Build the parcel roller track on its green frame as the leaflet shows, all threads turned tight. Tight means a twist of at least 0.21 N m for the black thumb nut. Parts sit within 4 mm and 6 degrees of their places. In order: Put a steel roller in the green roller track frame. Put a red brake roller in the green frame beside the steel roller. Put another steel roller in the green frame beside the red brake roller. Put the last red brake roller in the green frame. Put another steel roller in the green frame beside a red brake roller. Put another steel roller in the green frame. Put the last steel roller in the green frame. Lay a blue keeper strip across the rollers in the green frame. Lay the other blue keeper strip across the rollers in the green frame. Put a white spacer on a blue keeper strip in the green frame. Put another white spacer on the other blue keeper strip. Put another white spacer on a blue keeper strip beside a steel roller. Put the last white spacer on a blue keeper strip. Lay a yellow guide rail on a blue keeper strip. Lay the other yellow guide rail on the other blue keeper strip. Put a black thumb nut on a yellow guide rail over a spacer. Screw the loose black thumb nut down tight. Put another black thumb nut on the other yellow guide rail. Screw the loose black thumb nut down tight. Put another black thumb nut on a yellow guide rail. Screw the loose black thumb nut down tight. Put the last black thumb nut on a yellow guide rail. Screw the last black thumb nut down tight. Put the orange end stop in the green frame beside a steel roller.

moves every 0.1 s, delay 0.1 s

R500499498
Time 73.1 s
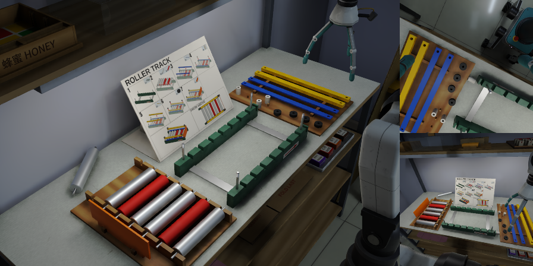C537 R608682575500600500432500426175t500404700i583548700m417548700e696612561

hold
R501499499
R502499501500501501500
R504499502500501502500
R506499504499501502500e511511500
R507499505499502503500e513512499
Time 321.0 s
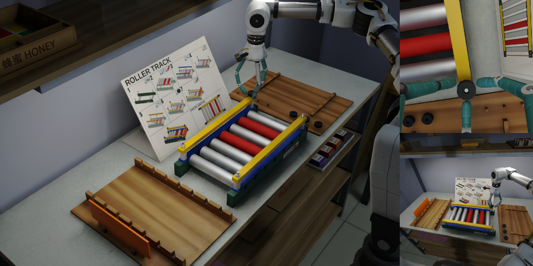C537 R544722595500600500470500595036t500475699i521513699m479512699e633648588

R500498499500427500500
R500498498500447500500
hold
hold
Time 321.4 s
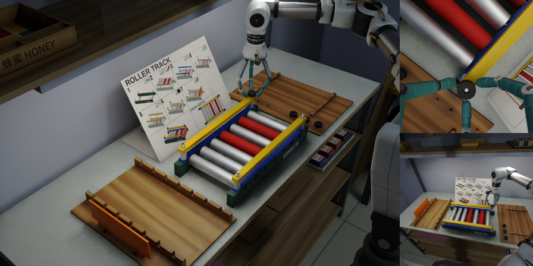C537 R544721594500600500410500543036t500475699i521513699m479512699e633649588

R500498499
hold
hold
R500498499500501500500t500504500i497497500m503498500
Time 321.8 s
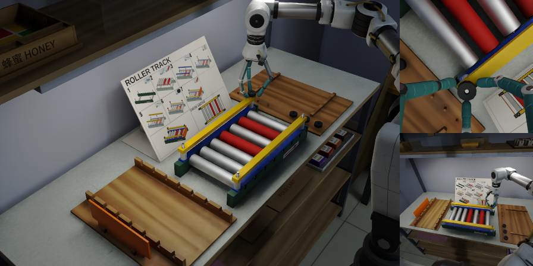C537 R544722595500600500406500535036t500475699i521513699m479512699e633649588

R500498498500503500500
R500498498500506500500t500504500i496498500m503498500
R500498498501512500500t500499500i499500500m500499500
R500499498501530500500t500504499i494497498m506497498
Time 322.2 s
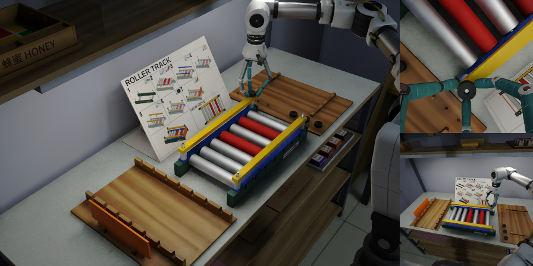C537 R544722594500600499408500539028t500479699i518510699m482510699e633649588

R500499499500549500500t500509498i489494497m511494497
R500499499500563500500t500510497i487493496m512493496
R500499499500569500500t500506498i489496497m509493497e501496499
R500499499500571500500
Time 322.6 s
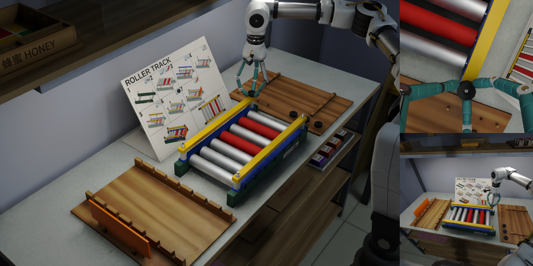C537 R544722594500600500442501581024t500482698i517507699m485510698e633649588

R501498499501572500500i488497497
R501499498500572500500t500507498m509493497
R501499498500572500500
R501499498500572500500i488497496m510493496
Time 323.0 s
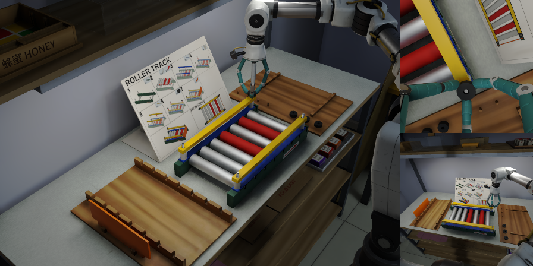C537 R544722594500600500521500598024t500482698i516508699m484510699e633648588

R501499499500572500500t500507498i487497496m510492496e499497500
R500499498501572500500t500508498i486497496m511492496
R500499498501572500500
R501498498500572500500
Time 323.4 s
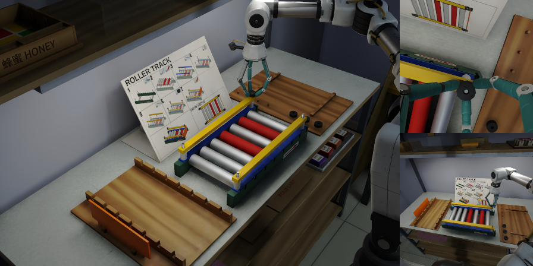C537 R544722595500600500586500551023t500482698i516508699m484509698e633647588

R501498498500572500500e499495499
R501499498500572500500
R500499498500572500500
R500499498500572500500
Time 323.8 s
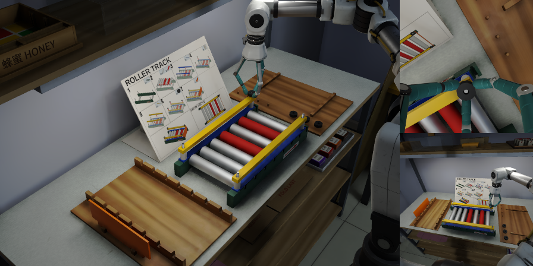C537 R544722595500600500598500480024t500482698i516508699m484509698e633645587

R500499498500571500500
R500499498500571500500e500495499
R500499498500572500500
R500498498500572500500
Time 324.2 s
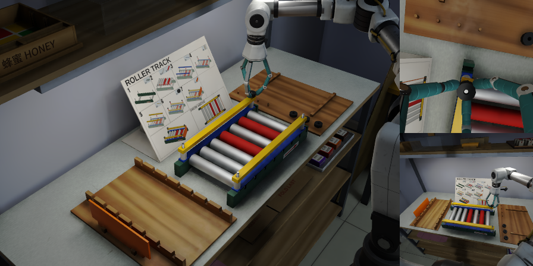C537 R544722595500600500543500410024t500482698i516508699m484509698e633644587

R500499498500572500500
R500499498500572500500i486497496
R500499499500572500500
R500499499500572500500e499495498
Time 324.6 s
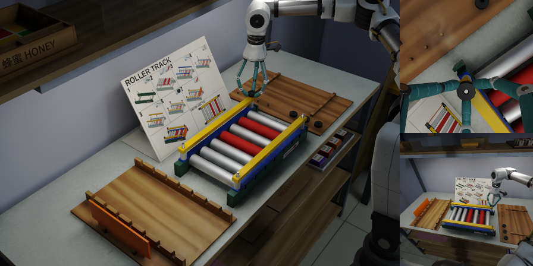C537 R544722594500600500461500408023t500482698i516508699m484509699e633642587

R500499499500572500500
R500499499500572500500
R499499499500568500500
R500499499500549500500
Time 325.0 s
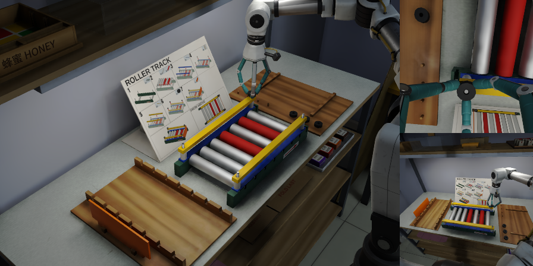C537 R544722594500600500406500466023t500482698i516508699m484509699e633640586

hold
R500499499
Ri485498496m512492496
hold
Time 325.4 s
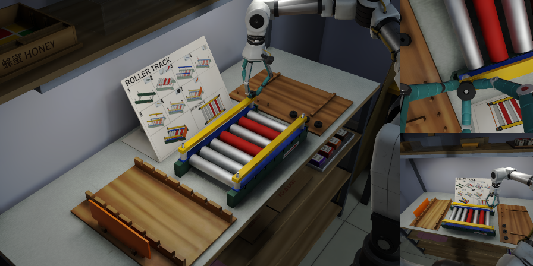C537 R544722594500600500400500498023t500482698i516508699m484509699e633639586

hold
R500499499500495500500t500504499i493498498m506496498
R500499499500486500500t500499500i500499500m501500500
R500499499500465500500i501500500m499501500e498501500
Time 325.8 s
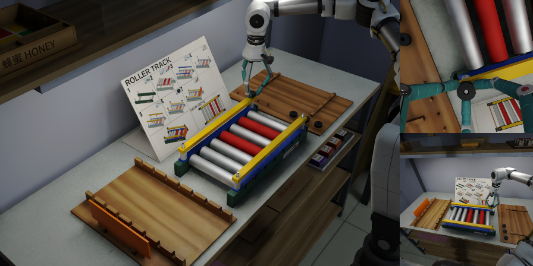C537 R544722594500600500400500496024t500481699i516509699m483509699e633639586

R500499499500445500500t500499500i502501500m499501500
R500499499501431500500t500499500i502501500m499502500
R500499498501425500500t500498500i502501500m498502500
R500498499501423500500
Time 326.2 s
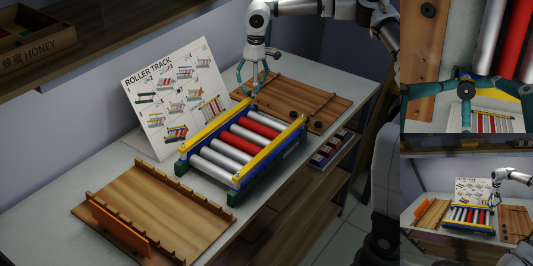C537 R544722594500600500421500439029t500479699i518510699m482511699e633640586

R500498498500423500500
R501498498500423500500t500499500i502501500m499500500
R501498499500423500500t500498500e499506502
R500499499500423500500m499501500
